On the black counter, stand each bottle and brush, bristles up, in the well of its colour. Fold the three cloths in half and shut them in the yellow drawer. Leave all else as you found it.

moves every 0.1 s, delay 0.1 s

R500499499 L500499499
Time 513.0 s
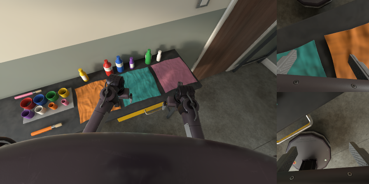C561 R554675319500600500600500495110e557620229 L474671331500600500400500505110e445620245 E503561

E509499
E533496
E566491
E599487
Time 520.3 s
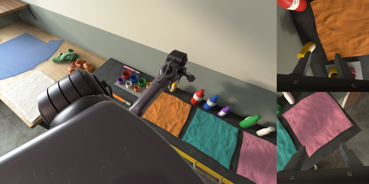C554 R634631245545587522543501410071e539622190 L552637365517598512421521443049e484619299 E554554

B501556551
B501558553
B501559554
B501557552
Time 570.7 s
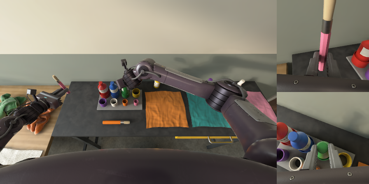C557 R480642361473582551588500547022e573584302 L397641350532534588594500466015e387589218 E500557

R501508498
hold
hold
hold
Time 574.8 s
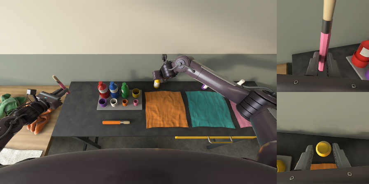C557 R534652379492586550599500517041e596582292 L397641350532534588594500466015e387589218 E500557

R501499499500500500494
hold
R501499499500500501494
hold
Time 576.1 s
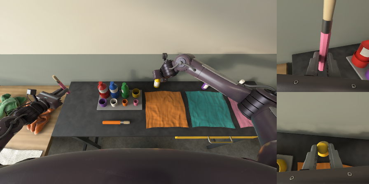C557 R533649378491587549599500517022e596581292 L397641350532534588594500466015e387589218 E500557

R482472480500496500500
R468477472500493500500
R459484469500490500500
R457491471500488500500e486501509
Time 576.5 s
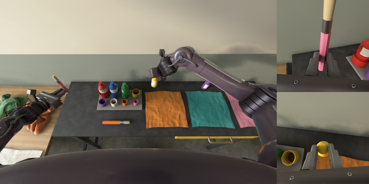C557 R525638370488587549597500523022e596580294 L396641350532534588594500466015e386589218 E500557

R460498477500490500500
R465501486500493500500
R470502493
R474502497
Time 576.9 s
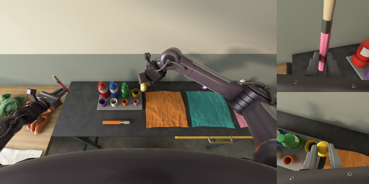C557 R508636361482587547593500536022e589581297 L397641350532534588594500466015e387589218 E500557

R481502498
R487501498
R494500498
hold
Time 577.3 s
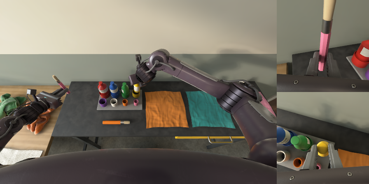C557 R498637360482587546593500537022e582583300 L397641350532534588594500466015e387589218 E500557

hold
hold
R500502499
R500506499
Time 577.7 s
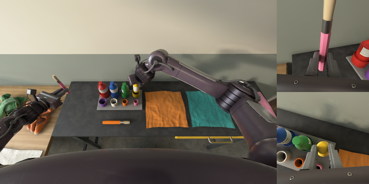C557 R498637360482587546593500537022e581583300 L397641350532534588594500466015e387589218 E500557

R500508499
R501509499
R501510499
R502512499
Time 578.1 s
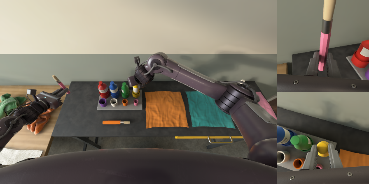C557 R497641361482587546593500537022e581584299 L397641350532534588594500466015e387589218 E500557

R501514498
R501515498
R501511499
R501507499
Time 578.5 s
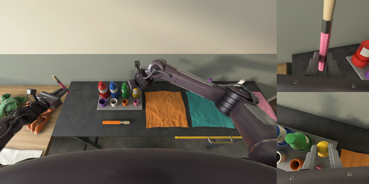C557 R497647360482587546593500537022e581586298 L397641350532534588594500466015e387589218 E500557

R501504499
hold
hold
R501500499500500500520
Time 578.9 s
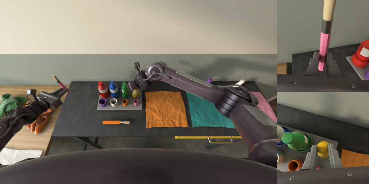C557 R497650361482587546593500537022e581586298 L397641350532534588594500466015e387589218 E500557

hold
hold
hold
hold
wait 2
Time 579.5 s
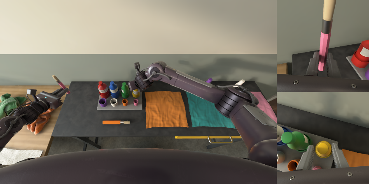C557 R497650361482587546593500537042e581586298 L397641350532534588594500466015e387589218 E500557

hold
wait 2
R502492497500500500503
R503485495500500500506e502494503
R504477494e503492504
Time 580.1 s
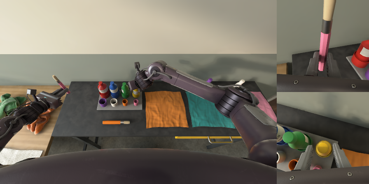C557 R498648360482587546593500537042e582586297 L397641350532534588594500466015e387589218 E500557

R508472493500500500508e504493503
R518473494500503500500e510494500
R531479496500506500500e517494496
R543488499500509500500e524495491
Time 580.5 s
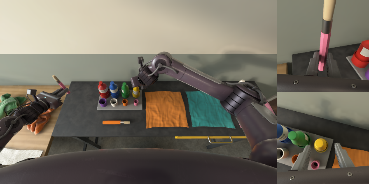C557 R503637358483587547594500534050e585583298 L397641350532534588594500466015e387589218 E500557

R551495501500511500500e528496487
R554499502500512500500e529495484
R553499502500512500500
R552499502500512500500
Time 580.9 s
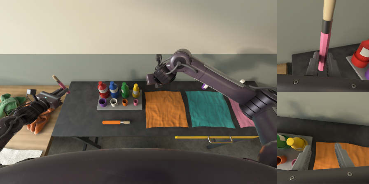C557 R525635359491587549598500518050e597581292 L397641350532534588594500466015e386589218 E500557

R553499501500511500500
R553499502500511500500
R553499502500512500500
R554499501500512500500
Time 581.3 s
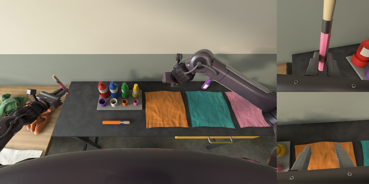C557 R547635360499587550600500501050e609578283 L397641350532534588594500466015e386589219 E500557

R553499501500511500500e520486482
R553499501500511500500
R553499502500512500500
R553499501500512500500
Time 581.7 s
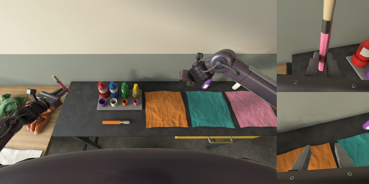C557 R571634361508587549599500483050e618572274 L396641351532534588594500466015e386589219 E500557

R553499502500511500500
R553502503500511500500
R551505505500511499500
R546509508500507499500
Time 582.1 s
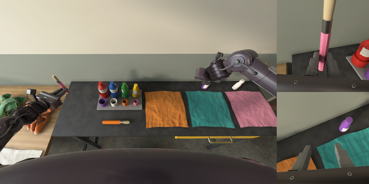C557 R594635362516587547594500466050e623568267 L396641351532534588594500466015e386589219 E500557

R540514510500503500500
R535518512
R531520514501500500497
R525520513e495504508
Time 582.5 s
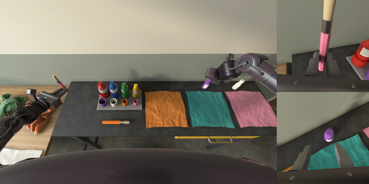C557 R611642368519587546592500462050e624568265 L396641351532534588594500466015e386589219 E500557

R518519512500500500494
R510518511
R505518508
R502513506
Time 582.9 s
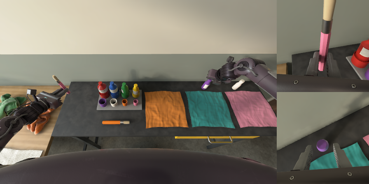C557 R618651373518587546593500462044e621571269 L396641350532534588594500466015e386589219 E500557

R501508504
R501503501
hold
R500499499
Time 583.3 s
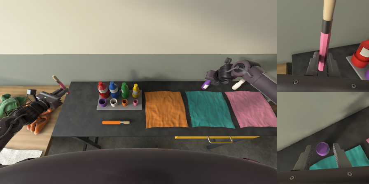C557 R619654375519587546593500462044e619573271 L396641350532534588594500466015e386589218 E500557

R500499499501500500494
hold
hold
hold
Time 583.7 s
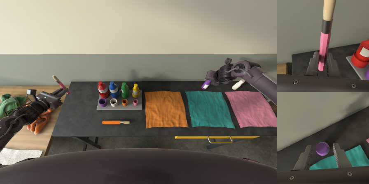C557 R618654375519587547593501462044e620573271 L396641350532534588594500466015e386589219 E500557

hold
R500499499500500500494
hold
R500499499500500500494
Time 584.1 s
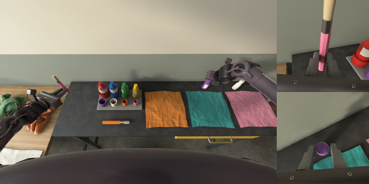C557 R619654375519587547593500462032e620573271 L396641350532534588594500466015e386589219 E500557

hold
R500499499500500500494
hold
R500499499500500500494
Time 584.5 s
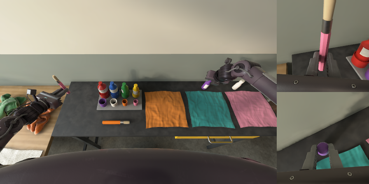C557 R619654375519587546593500462022e620573271 L396641350532534588594500466015e386589219 E500557

hold
R499499499500500500494
hold
hold
hold
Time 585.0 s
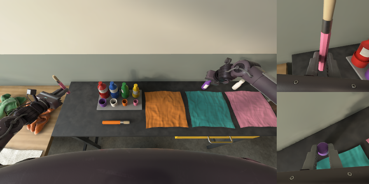C557 R618654375519587546593500462021e619573271 L396641350532534588594500466015e386589218 E500557

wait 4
R500492498
R499485496
R497477493
R493473489500499500500
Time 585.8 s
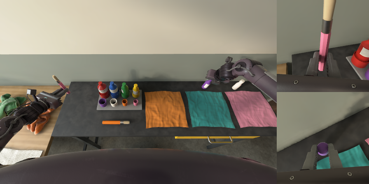C557 R618651374519587546593500462021e620572270 L396641350532534588594500466015e386589218 E500557

R479475481500495500500
R465481474500490500500
R458487471500488500500
R455490473500489500500
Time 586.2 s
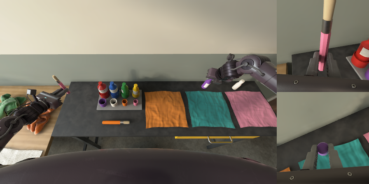C557 R609642367515587548595500469021e624567264 L396641350532534588594500466015e386589218 E500557

R453494476500490500500
R451495480500490500500e500500502
R449497484500490500500e496505508
R448498487500490501500e493509512
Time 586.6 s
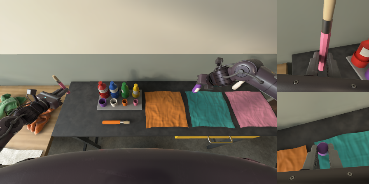C557 R589638357508586550599500485021e626565261 L396641351532534588594500466015e386589219 E500557

R448500488500491501500
R448499489500491500500
R447499489500491500500
R448499489500491500500
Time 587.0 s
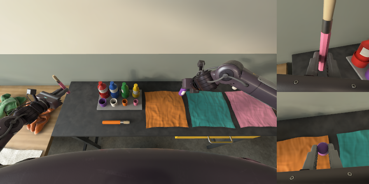C557 R566638352500587550600500499021e622570267 L396641351532534588594500466015e386589219 E500557

R448499489500491500500
R448499490500491500500
R448499490500491500500e474514526
R448499490500491501500e472512525
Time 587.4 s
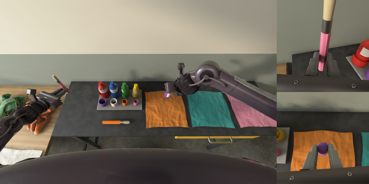C557 R543638348494587550599500513021e614578277 L396641351532534588594500466015e386589219 E500557

R448499491500491501500e469513524
R449500492500492500500e465513524
R448499494500492500500e462511524
R448499495500491500500e461509522
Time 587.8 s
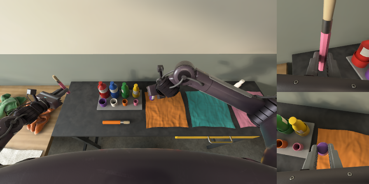C557 R520638344487587548597500526021e600584288 L397641351532534588594500466015e387589219 E500557

R448499497500491500500e461506521
R448499498500492501500
R448499497500492501500
R449498497501491500500
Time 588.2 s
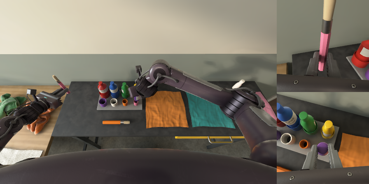C557 R496638343481587546592500538021e583587297 L397641350532534588594500466015e387589218 E500557

R449498498501491500500
R448499498500492500500
R448499498500492501500e459492509
R450499498500492501500
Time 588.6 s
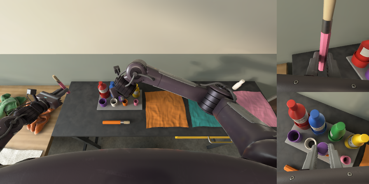C557 R473638343476587543587500550021e565587301 L397641350532534588594500466015e387589218 E500557

R459500498500494501500
R469501498
R475501498
R477501498
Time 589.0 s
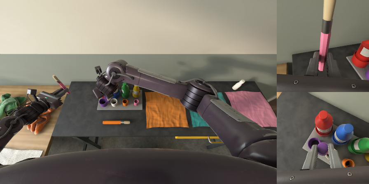C557 R454639343472587541582500557021e550584303 L397641350532534588594500466015e387589218 E500557

R482502499
R488501499
R495499499
R500499499
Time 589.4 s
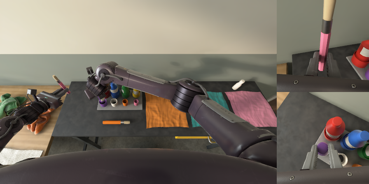C557 R446640343471587541582500557021e542583302 L397641350532534588594500466015e387589218 E500557

hold
hold
hold
hold
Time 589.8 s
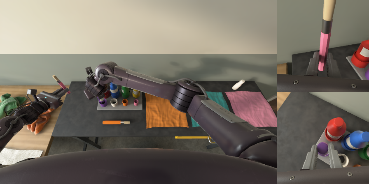C557 R445640343471587541582501557021e542583302 L397641350532534588594500466015e387589218 E500557

hold
R502499498
hold
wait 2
R502502499
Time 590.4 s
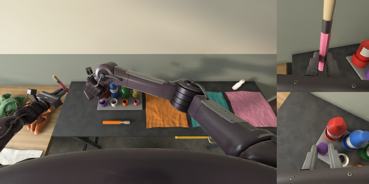C557 R445640343471587541582501557021e542583302 L397641350532534588594500466015e387589218 E500557

R502505500
R502508500
R502509499
R502511498
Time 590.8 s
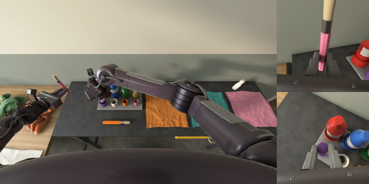C557 R446643343471587541582501557021e542584302 L397641350532534588594500466015e387589218 E500557

R501512499501500500500
R501514499e497499500
R501514498
R501511499
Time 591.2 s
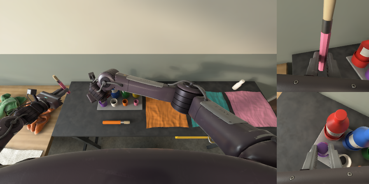C557 R446648343472586541582500557021e542585302 L397641350532534588594500466015e387589218 E500557

R502508499
hold
R501500499
hold
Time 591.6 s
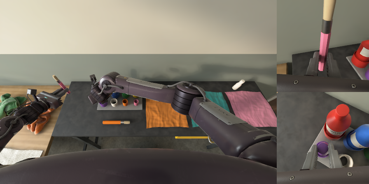C557 R446652343471586541582500557021e543585301 L397641350532534588594500466015e387589218 E500557

hold
R501499499500500500521
hold
hold
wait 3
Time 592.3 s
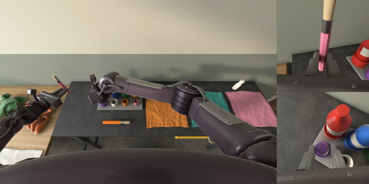C557 R446652343472586541582500557038e542585301 L397641350532534588594500466015e387589218 E500557

hold
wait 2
R502492497
R503484496500500500505
R505476495
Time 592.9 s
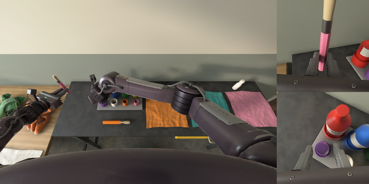C557 R446651343471586541582500557042e543585301 L397641350532534588594500466015e387589218 E500557

R506471493500500500508
R512469493500501500500e505496504
R521472494500503500500
R537481497501506500500
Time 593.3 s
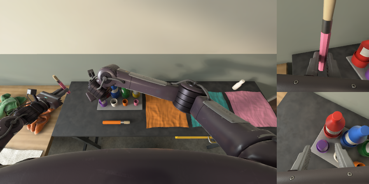C557 R449640340471586541583500556050e545584302 L397641350532534588594500466015e387589218 E500557

R549490498501509500500
R555495499501510501500
R555496500501510501500e538504497
R555497500501510500500e539490503
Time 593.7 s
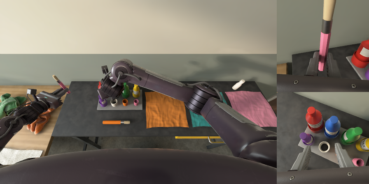C557 R464634340475586545588500548050e559588301 L397641350533534588594500465015e387589218 E500557

R555497501501510500500e541478506
R555498503501510500500e543471506
R555499504501510500500e542467504
R555500505501510500500e540468499
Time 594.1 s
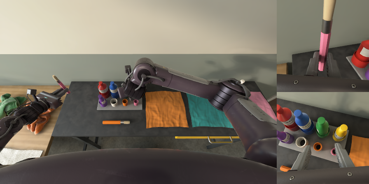C557 R491633341482584551594500533050e577581303 L397641350532534588594500466015e387589218 E500557

R555500506500510499500e539477493
R555500506500510499500e537488485
R554500506501510500500e537493479
R554500507501510500500e536493477
